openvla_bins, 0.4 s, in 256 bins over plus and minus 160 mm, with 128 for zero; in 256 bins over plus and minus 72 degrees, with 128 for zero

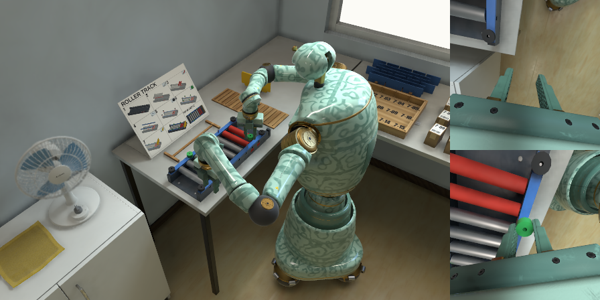R 115 -62 1646, 5 72 69, 99 7 -15, 27. L -52 135 1355, 4 72 69, 75 43 -50, 41. Base. Camera 1998, -5 -73 -69

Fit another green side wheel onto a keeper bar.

120 140 115 128 128 128 0 128 128 128 128 128 128 96 128 128 128
